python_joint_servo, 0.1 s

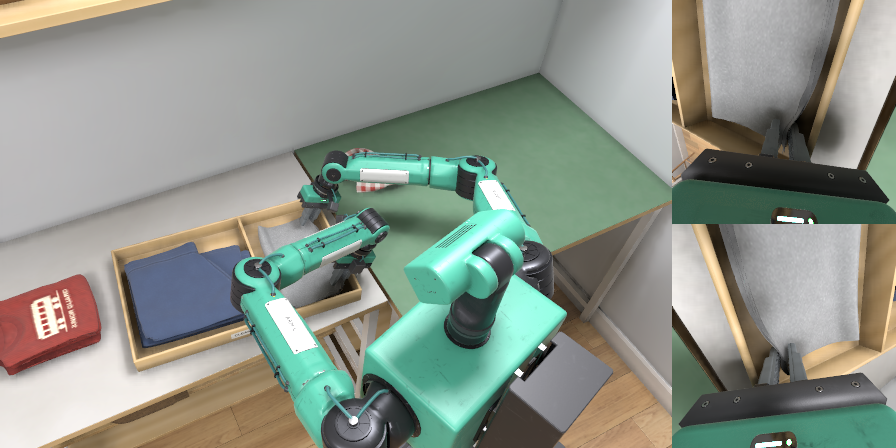R joints 69 41 -78 81 87 -64 -123, 702 -209 805, 16 38 -91, 35 84 41, 13. L joints 83 -11 -105 81 78 -98 71, 491 -128 806, 15 38 -91, -36 -84 -41, 13. Torso joints 582. Base. Camera -163 559 2166, 45 -46 -76, -70 -72 3
right.servo_j([1.204, 0.722, -1.362, 1.410, 1.526, -1.122, -2.140])
right.gripper.move(0.013)
left.servo_j([1.457, -0.195, -1.832, 1.410, 1.361, -1.713, 1.237])
left.gripper.move(0.013)
torso.move(0.582)
base.move(0.000, 0.000, 0.000)

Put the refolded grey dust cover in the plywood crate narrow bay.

right.servo_j([1.208, 0.729, -1.360, 1.419, 1.525, -1.127, -2.137])
left.servo_j([1.460, -0.196, -1.826, 1.410, 1.364, -1.716, 1.238])
left.gripper.move(0.018)
